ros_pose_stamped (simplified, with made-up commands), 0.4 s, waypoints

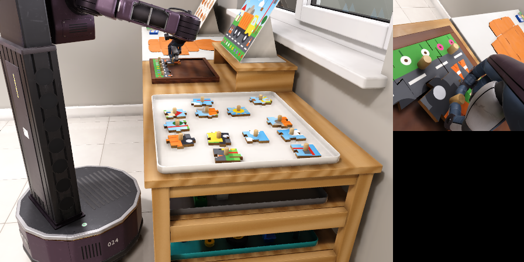R 497 -50 772, 1 -2 -100, 29 96 -2, 3, tips 14 28 91, 16 48 91, 6 37 54, -8 36 48, -18 35 44. Base. Camera -492 -1239 1161, 63 65 -43, 73 -69 2
pose: {position: {x: 0.4972, y: -0.0503, z: 0.7722}, orientation: {x: 0.149, y: 0.989, z: -0.011, w: 0.009}}
gripper: {position: 0.0025}
thumb: {thumb_x: 0.0144, thumb_y: 0.0276, thumb_z: 0.0906}
index: {index_x: 0.0157, index_y: 0.0481, index_z: 0.0915}
middle: {middle_x: 0.0057, middle_y: 0.0374, middle_z: 0.0537}
ring: {ring_x: -0.0083, ring_y: 0.0357, ring_z: 0.0480}
little: {little_x: -0.0184, little_y: 0.0349, little_z: 0.0438}
base: {forward: 0.0000, left: 0.0000, turn_left: 0.000}

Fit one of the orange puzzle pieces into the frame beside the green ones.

pose: {position: {x: 0.4979, y: -0.0496, z: 0.7763}, orientation: {x: 0.150, y: 0.989, z: -0.011, w: 0.009}}
gripper: {position: 0.0000}
thumb: {thumb_x: 0.0148, thumb_y: 0.0324, thumb_z: 0.0889}
index: {index_x: 0.0156, index_y: 0.0446, index_z: 0.0901}
middle: {middle_x: 0.0058, middle_y: 0.0374, middle_z: 0.0536}
ring: {ring_x: -0.0083, ring_y: 0.0358, ring_z: 0.0478}
little: {little_x: -0.0182, little_y: 0.0350, little_z: 0.0438}
base: {forward: -0.0001, left: -0.0001, turn_left: 0.000}
